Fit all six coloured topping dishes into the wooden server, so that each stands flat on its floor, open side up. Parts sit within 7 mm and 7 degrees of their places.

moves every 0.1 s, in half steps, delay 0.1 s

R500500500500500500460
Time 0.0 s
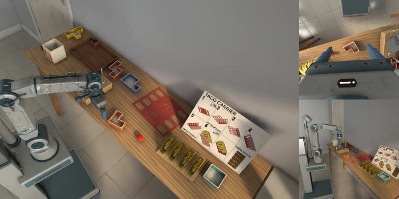C553 R453763428500600500442500581110e368700404

R506500506500506500460
R514502515500514500460
R530508536500528500474
R544516555500542500500
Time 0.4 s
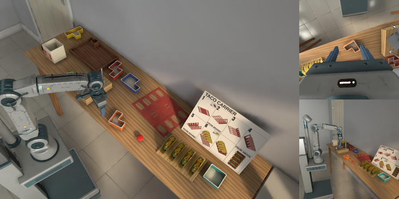C553 R455763430500600500446500584069e370700405

R554538565500550500500
R556560566500554500500
R548578557500554500500
R538592545502554499500
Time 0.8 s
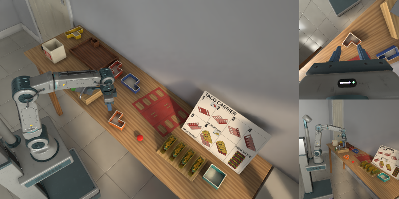C553 R467772444500600499483501599052e384702411

R527602531502554499500
R517608520502554499500
R510600512500552500500
R504586507500548500500
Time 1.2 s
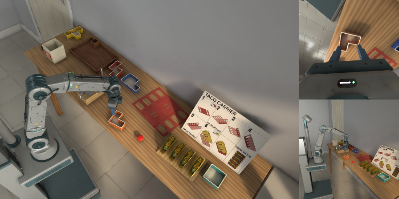C553 R472794450500600500522500597052e395705417

R501564502502538499500
R500540500502526499500
R500520500499514498500
hold
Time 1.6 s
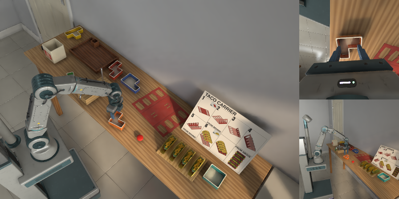C553 R472806451500600500546500589052e400707420

R500502500500500500500
hold
hold
R500508500
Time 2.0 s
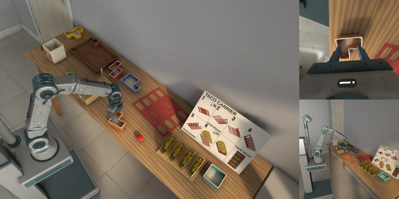C553 R472807451500600500547500588052e400707420

R501524497500502500500
R501538497
R500544500500502500500
R498540501
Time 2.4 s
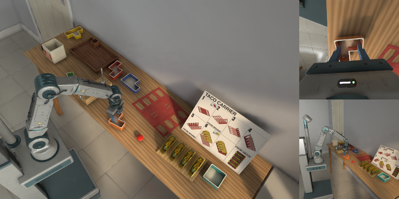C553 R472813451500600500548500588052e402708421

R500532500500500500524
R500520500
R500510500
hold
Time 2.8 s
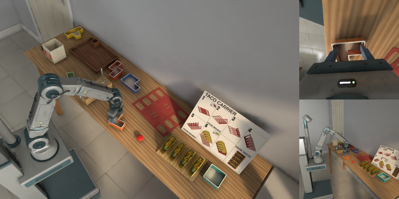C553 R472818451500600499548501588071e405709423

R500508500
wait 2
R500494500
R501476497
R507444488502498499500
R517420475502494499500
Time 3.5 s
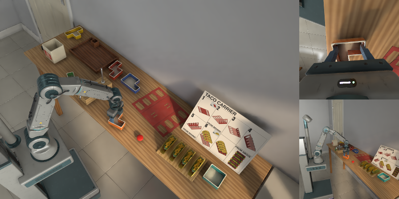C553 R473815450500600500548501588070e404709422

R536422449500490500500
R551438427500486500500
R563462413500484500500
R566482406500482500500
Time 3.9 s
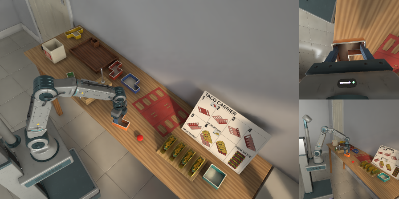C553 R481800438500600500540500592070e402707417

R566494403500482500500
R565498404500484500500
R556500417499484498500
R547500432499486498500
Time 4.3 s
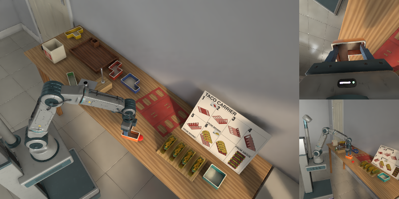C553 R495798418499600500528500596070e410710413

R532498454499490498500
R519498471500494500500
R509498487
R502500496
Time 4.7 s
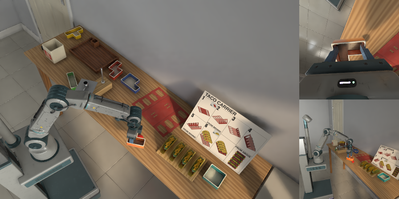C553 R501798409500600500521500598070e416713410

hold
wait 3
B500500501
B501500503
B501500505
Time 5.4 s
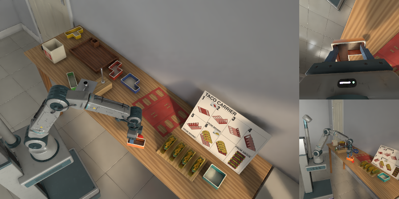C553 R501799409500600500521500598070e417713410

B502500508
B502500509
B503500511
B503500511
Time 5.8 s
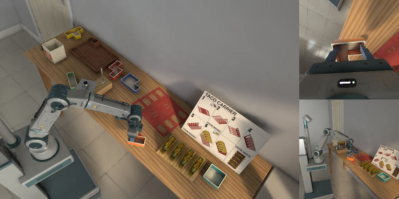C553 R501799412500600500520500598070e417713412

B503500513
B503500514
B503500515
B504500515
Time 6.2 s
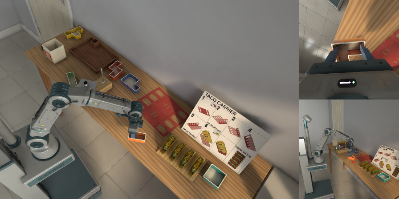C553 R501799418500600500516500599070e418713415

B504500516
B504500517
B504500518
B505500518
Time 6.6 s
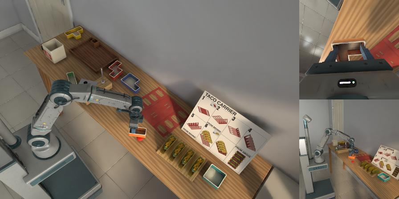C553 R502799426500600500511500599070e418713418

B505500518
B504500518
B504500518
B504500517
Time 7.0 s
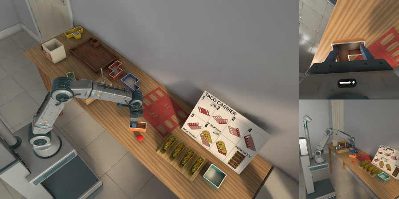C553 R501799435500600500506500600070e418713423

B504500516
B504500516
B504500515
B504500514
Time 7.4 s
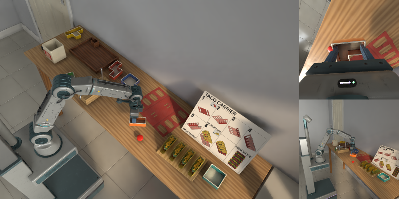C553 R501799443500600500501500600070e418713427

B503500513
B503500512
B502500510
B502500508
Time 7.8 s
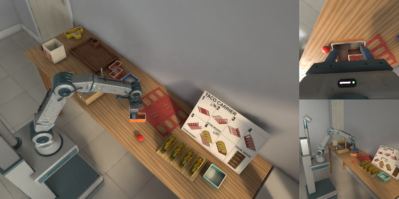C553 R500799449500600500497500600070e418713430

B502500507
B502500506
B501500504
hold
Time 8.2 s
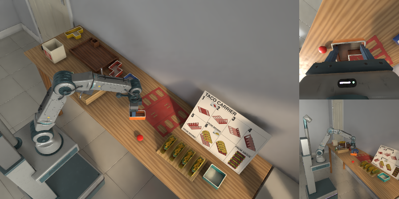C553 R499799453500600500495500600070e418713432

B500500502
B502500508
B505500518
B507500529
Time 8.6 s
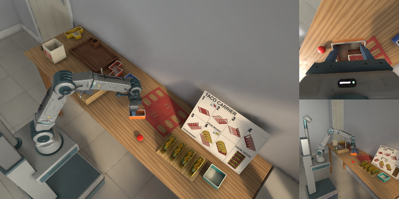C553 R499799454500600500494500600070e418713433

B509500538
R498498501 B511501546
B513501554
R499500503 B515501561
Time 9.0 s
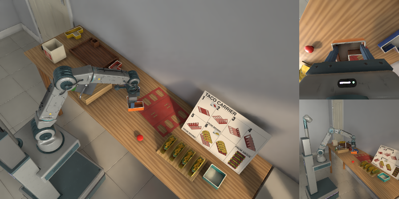C553 R495799471500600500483500599070e416713441

B516501566
B518501572
R498498501 B519501577
B520502581
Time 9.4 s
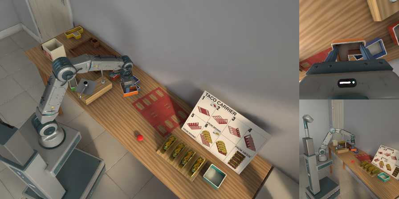C553 R483799501500600500465500594070e412713456

B520502583
B520502583
B520502582
B520502582
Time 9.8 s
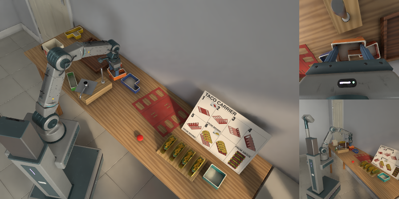C553 R463799530500600500446500584070e402713474

B520502580
B519502576
B518502570
B516501564
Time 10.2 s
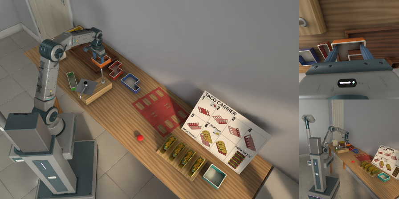C553 R430799561500600500425500566070e388713488

B514501558
R502498499 B513501552
B511501545
B509501536
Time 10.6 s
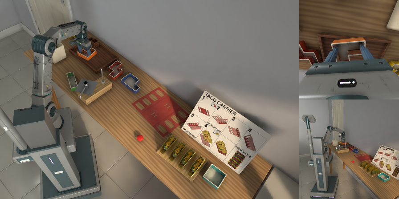C553 R405799575500600500415500552070e376713496

R502498499 B506501527
R502498499 B504501518
R504498500 B502501508
hold
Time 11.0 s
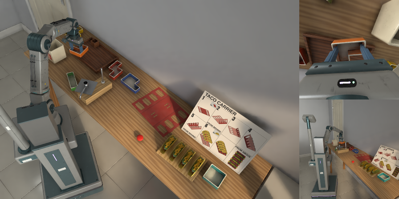C553 R392799580500600500410500545070e370713499

hold
hold
hold
R531500504500518500500 B500500500
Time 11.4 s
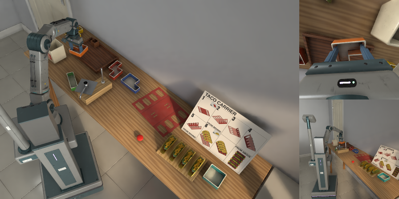C553 R392799581500600500410500544070e370713499

R561502506500534500500
R569506508500538500500
R555508505500532500500
R530506502500520500500
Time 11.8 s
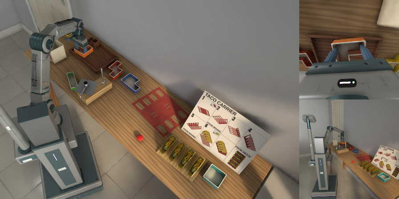C553 R402799582500600500420500561070e373715502

R513502501
hold
hold
R504502502499502498500
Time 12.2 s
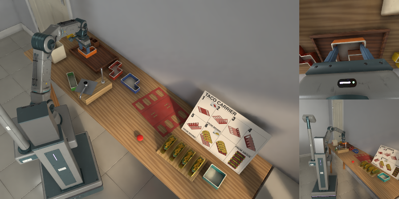C553 R406800582500600500426500568070e374716504

R509506504499506498500
R510510505500506500500
R510514505502506499500
R507524503
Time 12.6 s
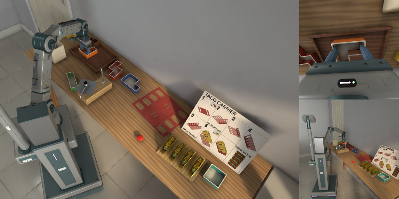C553 R407802583500600499428501570070e375717505

R501534502
R500534500
R500530500500500500500
R499528498
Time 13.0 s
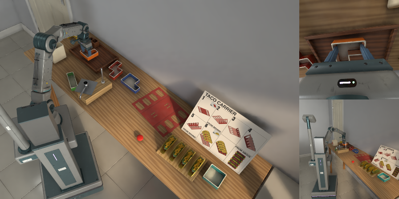C553 R408808583501600500429501571070e375719507

R499526498
R499520498
R499512498500500500490
R499506498500500500490
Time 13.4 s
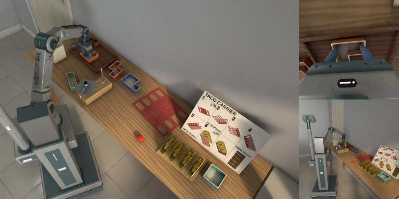C553 R408814583501600500429501571070e375720509

R499502498500500500497
hold
hold
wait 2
R500500500500500500518
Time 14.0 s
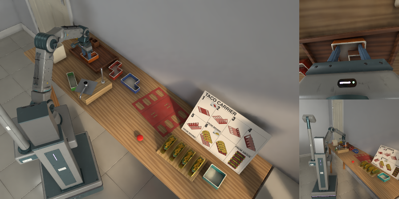C553 R408815583500600499429501571058e375720509

R500498500
hold
R500500500
hold
R500498500
R497498499
R494498499
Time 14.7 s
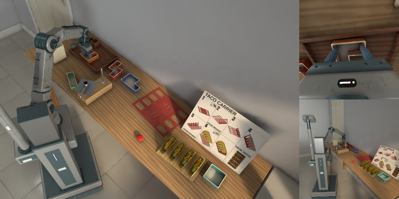C553 R408815583500600499429501571070e375720509

R493498500
R494498499500500500490
R497500499500500500490
R500502500500500500497
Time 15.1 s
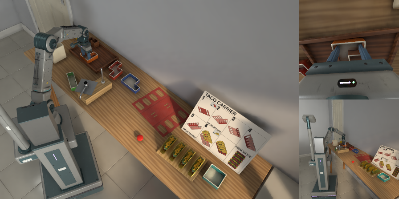C553 R407814583500600499429501571060e375720509

hold
R500500500
hold
hold
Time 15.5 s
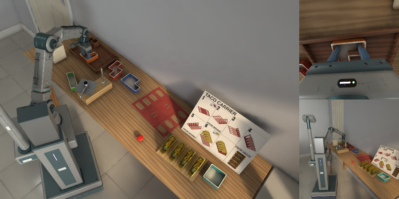C553 R407815583500600499429501571058e375720509

hold
R500500500500500500504
hold
hold
R500484500500500500497
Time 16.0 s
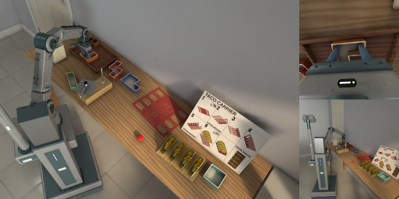C553 R407815583500600499429501571062e375720509

R502464499
R519440488501494502500
R540428474501486502500
R575444454502472499500
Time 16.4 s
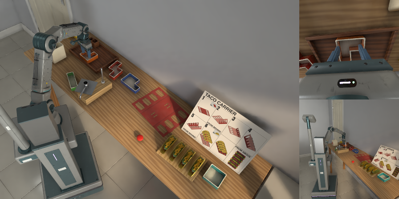C553 R408808582500600500428500570059e375718506

R598474438500456500493
R611494429500444500500
R616498429500440500500
R614498430500438500500
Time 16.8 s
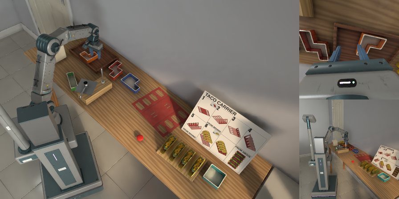C553 R430800568500600500409500541052e382715498

R614500430500438500500
R613500428499440498500
R613500428501440497500
R614502430502438499500
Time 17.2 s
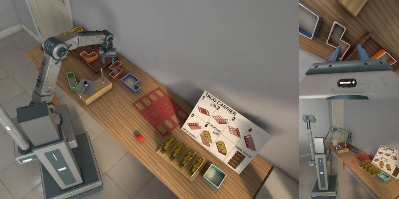C553 R454800552500600500400500497052e393715493

R616504429500438500500
R614508430500438500500
R609512433502440499500
R597516440501444497500
